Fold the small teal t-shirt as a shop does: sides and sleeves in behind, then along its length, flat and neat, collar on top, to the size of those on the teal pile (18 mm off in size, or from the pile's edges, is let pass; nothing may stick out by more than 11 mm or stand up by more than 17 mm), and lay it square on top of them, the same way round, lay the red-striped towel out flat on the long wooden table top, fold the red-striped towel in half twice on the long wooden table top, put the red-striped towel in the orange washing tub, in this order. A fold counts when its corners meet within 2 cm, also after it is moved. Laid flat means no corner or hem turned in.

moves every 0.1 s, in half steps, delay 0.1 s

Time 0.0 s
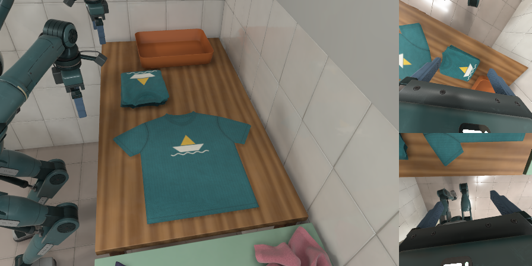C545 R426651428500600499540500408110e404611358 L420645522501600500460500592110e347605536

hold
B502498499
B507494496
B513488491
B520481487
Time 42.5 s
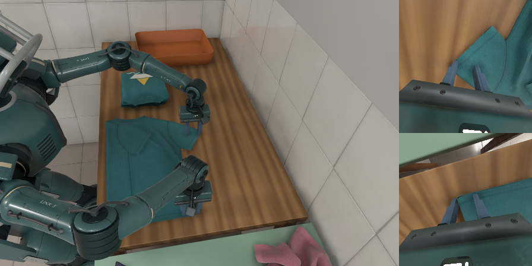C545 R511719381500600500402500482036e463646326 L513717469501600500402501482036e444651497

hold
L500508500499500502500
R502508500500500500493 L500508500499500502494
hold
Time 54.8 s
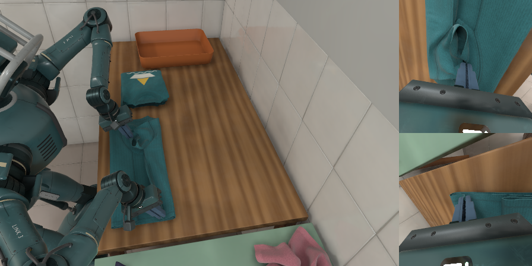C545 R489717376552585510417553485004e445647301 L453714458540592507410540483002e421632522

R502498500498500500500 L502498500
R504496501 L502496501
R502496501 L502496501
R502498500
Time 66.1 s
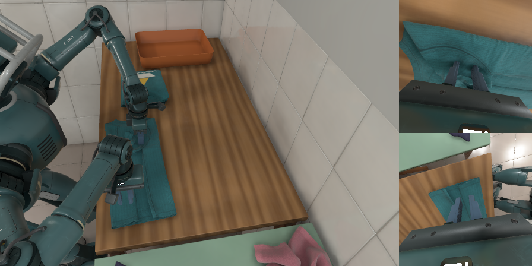C545 R464692372500600500402500482018e440635301 L463716457500600500518500402030e426626512

L517500504
L515502503
L513502501
hold
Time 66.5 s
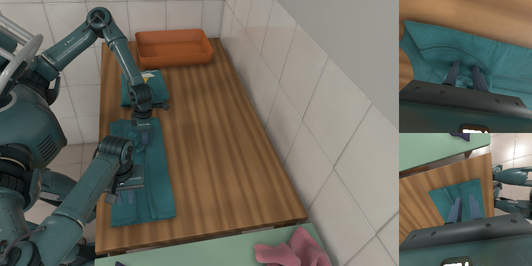C545 R464692372500600500402500482018e440635301 L467716457500600500518500402030e427628511

hold
hold
hold
L502496501
L503490503
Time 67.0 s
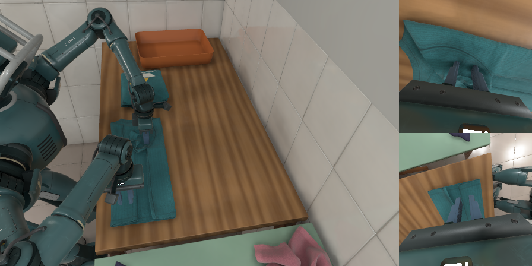C545 R464692372500600500402500482018e440635301 L468716457500600500518500402030e428628511

L501490504
L497494503
L488498501
L484500500
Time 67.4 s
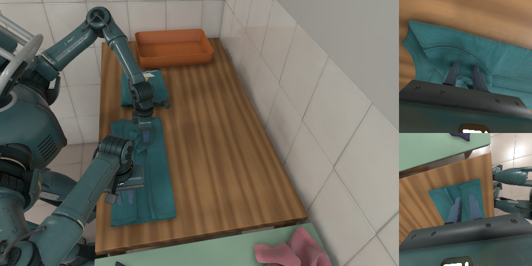C545 R464692372500600500402500482018e440635301 L467714458500600500518500402030e427627512

L481500498
L479500499
L479502497
L481502496
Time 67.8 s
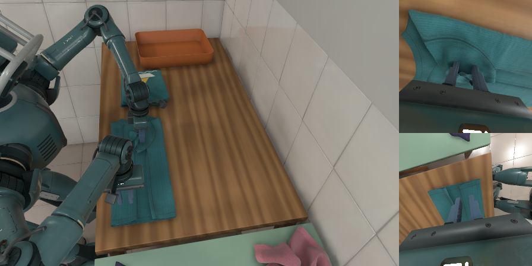C545 R464692372500600500402500482018e440635301 L463714458500600500518500402030e425626513

L481500496
L483500498
L483500498
L485500497
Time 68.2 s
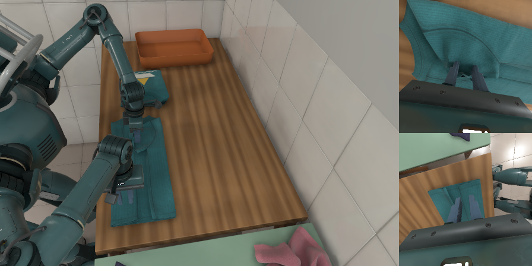C545 R464692372500600500402500482018e440635301 L459714457500600500518500402030e424625514

L487500497
L491500496
hold
L498500499
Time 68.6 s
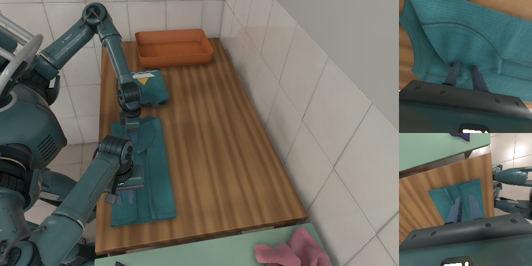C545 R464692372500600500402500482018e440635301 L457714456500600500518500402030e424625514

hold
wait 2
R500500502500492500500 L496490501
R503500503500486500500 L492478500
R503502505500482500500 L493472497
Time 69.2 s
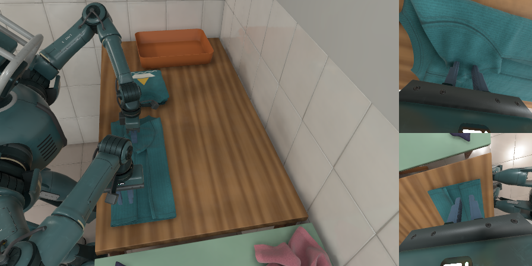C545 R464692372500600500402500480018e440635301 L456714456500600500518500402030e423625514

R503502505500478500503 L500472498e487482499
R503502505500476500500 L508472498
R504500507500474500500 L516470498
R504502507500472500500 L528470497
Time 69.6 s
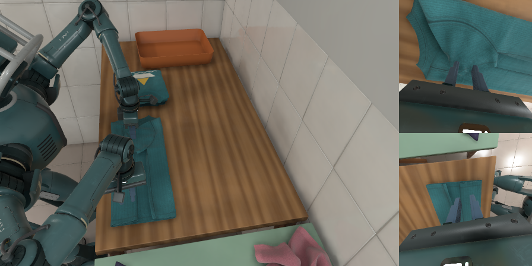C545 R465692373500600500406500465021e442635302 L456708456500600500518500402030e421621514

R504502509500470500500 L538470497
R504502509500468500500 L548470495
R506502509500466500500 L552472492
R506502509500466500503 L555478491
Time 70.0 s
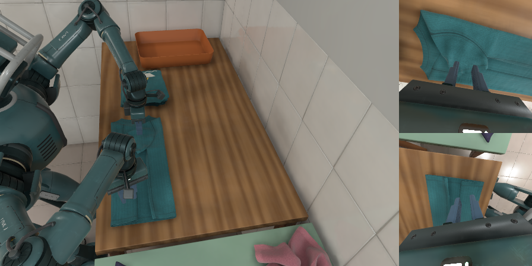C545 R466692375500600500416500446021e443635303 L464701455500600500518500402030e422621512

R504502509500464500500e506494509 L555482489
R504502509500464500500 L551488488
R504500509500466500500 L548490487
R506502509500466500500 L548494485
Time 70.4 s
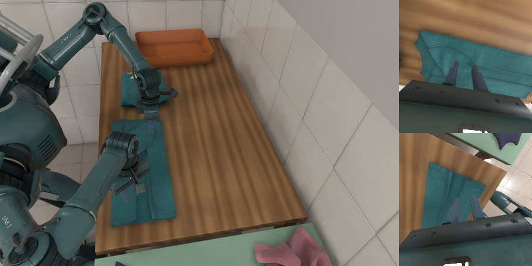C545 R467693377500600500433499426024e445635305 L475697453500600500518500402030e427622507

R506502509500466500500 L547494483
R504502509500468500503 L545494483
R504502509500470500500 L543496482
R504502507500470500500 L541496480
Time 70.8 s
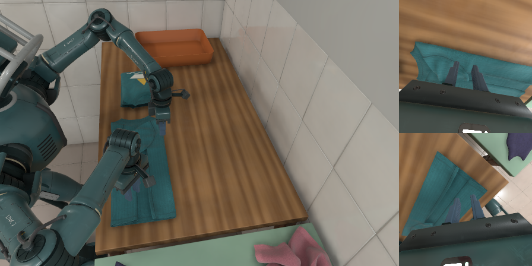C545 R468693379500600500453499412027e447636307 L485696449500600500518500402030e432624500

R504502507500472500500 L539498481
R503500505500476500500 L537498481
R503500505500478500500e503498503 L533500484
R503502505500480500500 L529500485
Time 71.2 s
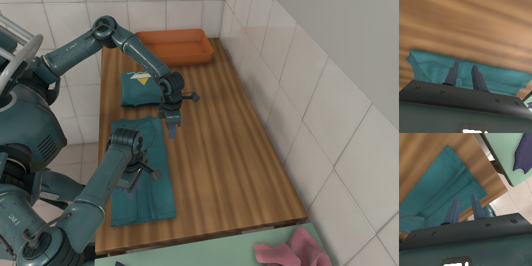C545 R469693380500600499472499404027e449636308 L493695445499600500518500402030e437627493

R503502505500484498500 L525498486
R503500503502490500500 L515500492
L505500497
R500500500500500500500
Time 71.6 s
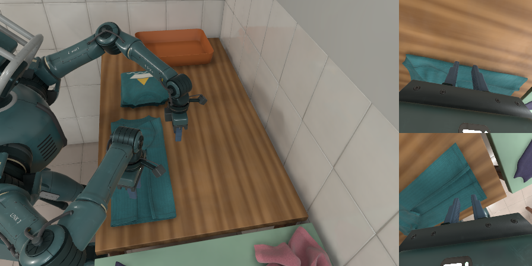C545 R469693381500600500484500401027e449636309 L498695443499600500518500402030e440630488

hold
B499500500
B498496500
B495490500
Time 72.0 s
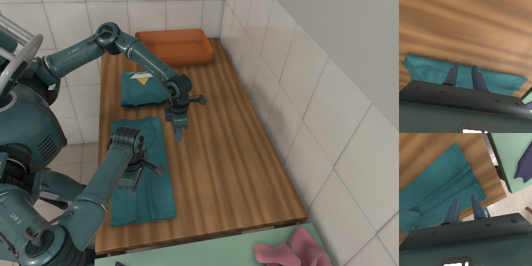C545 R469694381500600500484500401027e449636309 L498695442500600500518500402030e440630488

R500500498 B492483499
B489476499
B486471499
B484467500
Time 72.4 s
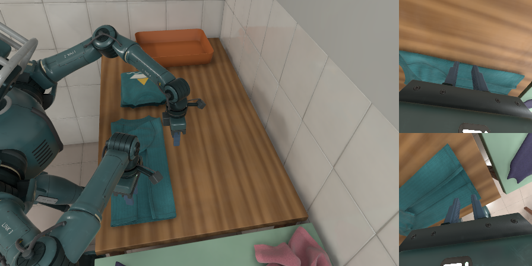C545 R467693374500600500484500401027e447636302 L496695436500600500518500402030e438629482

B484466499
B484466499
B484467499
B485469499
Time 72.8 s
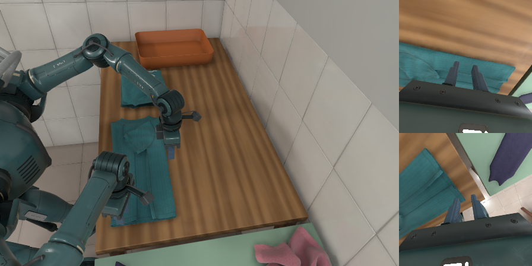C545 R463693359500600500483500401027e443636286 L492695420500600500517500402030e434629466

B487473499
B490479500
B494486500
B497493500
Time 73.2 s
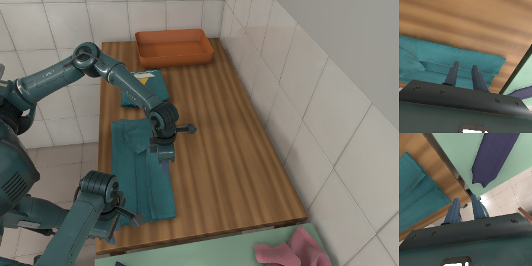C545 R460693346500600500483500401027e440636274 L489695407500600500517500401030e431629454

hold
hold
hold
hold
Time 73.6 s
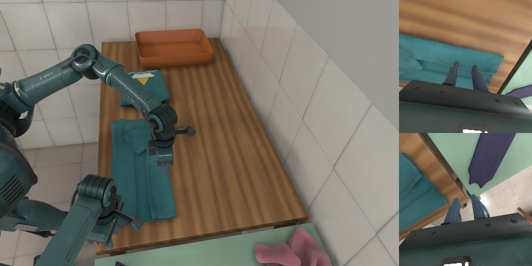C545 R460693344500600500483500401027e439636272 L489695405500600500517500401030e431629452

R497500515500496500500 L503500485
R495502532500490500500 L505502470
R494506545500486500500 L508504457
R493510549500484500500 L510508455
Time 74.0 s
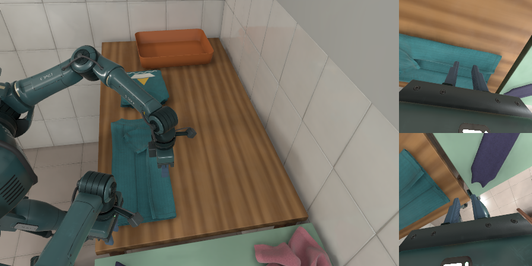C545 R459694348500600500486500401027e441636275 L489695402500600500517500401030e432630449

R492514551500482500500 L508512449
R492518551500480500500 L508514449
R492524553502478500500e526498547 L508516449
R492528551502478500500e524500548 L510520455
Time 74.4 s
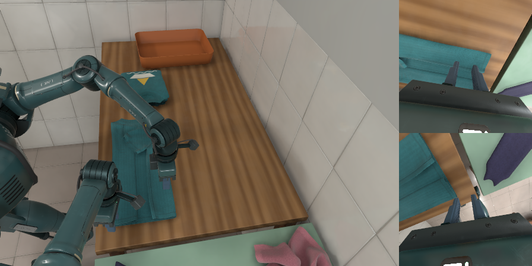C545 R458696358500600499499499400027e447635284 L491697392500600500517500401030e434633440

R492530545500478500500 L509522459
R493532541500480500500 L506526464500498498500
R494534534500486500500 L505530470
R496536528 L505532476
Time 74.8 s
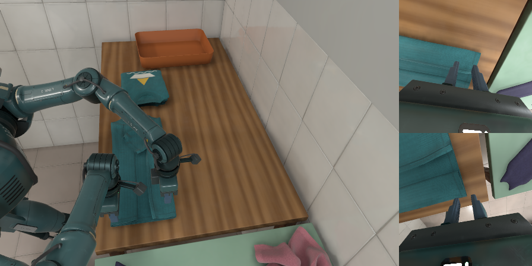C545 R456703368500600500515500401027e452636294 L493702383500600500518500402030e436637432

R497536521 L504532481
R497530515 L503528487
R498518509 L501518494
hold
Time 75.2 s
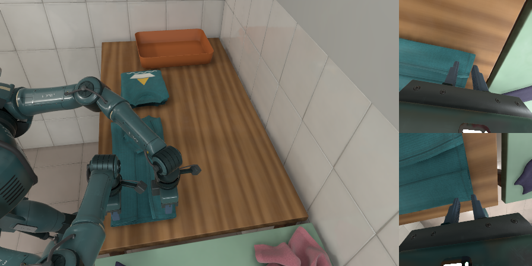C545 R455710373500600499518499402027e455639299 L493708379500600500518500402030e438642428

hold
hold
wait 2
L502500500
L502500501
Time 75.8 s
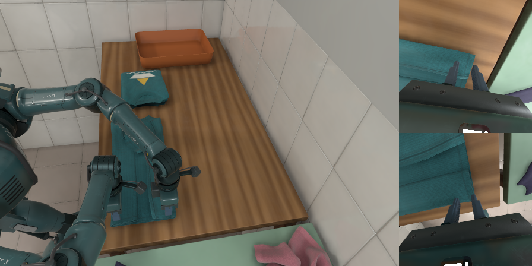C545 R455711373500600500518500402027e455639300 L493709379500600500518500402030e438642428

hold
hold
R500506500500500500503 L500506500
R500514498 L500514500
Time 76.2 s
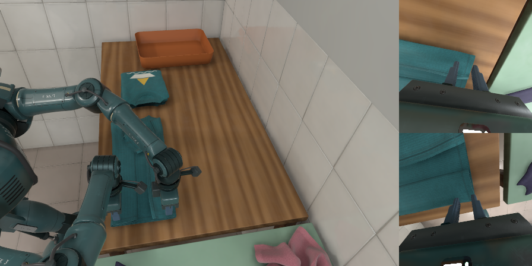C545 R455711373500600500518500402027e455639300 L494709379500600500518500402030e438642428

R500520498 L500522500
R500520500502498501500 L500522500500500502500
R500518500 L498520500
R500516498500500500500 L498516500
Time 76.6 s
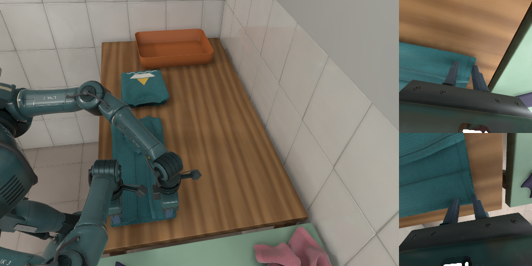C545 R455715373500600501518501402030e456641300 L494713379500600500518500402030e438644427

L498510500
hold
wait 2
R502502500 L502504500
R502506500 L502506500
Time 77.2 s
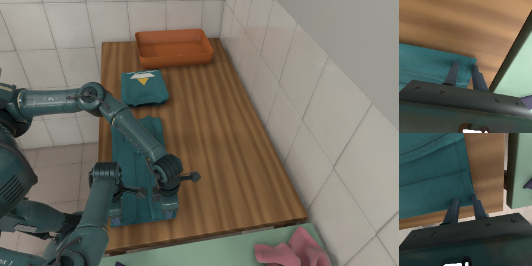C545 R455716373500600500518500402030e456642300 L494715379499600500518500402030e438645427

R500508500 L500508500
R500506500 L500506500
R500506500 L500506500
R500506500 L500506500
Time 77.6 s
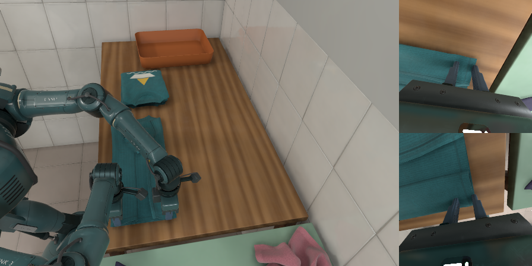C545 R455717373500600500518500402030e456643300 L494716379500600500518500402030e439646427

R500508500 L500506500
hold
L500506500
L500508500
hold
R500506500500500500495 L500506500500502500494
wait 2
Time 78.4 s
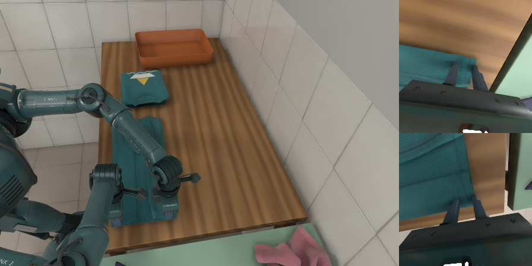C545 R455718373500600500518500402029e457643300 L494716379500600500518500402030e439646427

hold
R500506500500500502495 L499508502500500502495
hold
R500506500500500502494 L500506502500500502494
